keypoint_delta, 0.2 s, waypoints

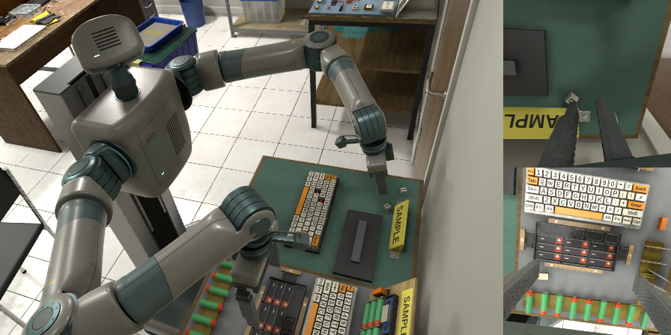R -72 756 397, 0 100 0, -34 0 -94, 128. L 270 902 778, 23 97 0, 14 -3 99, 24. Base. Camera 972, -9 70 71, 99 13 0

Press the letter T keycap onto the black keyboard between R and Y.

R500500500501500505498500496 L548512524519495501525494501 B500500500
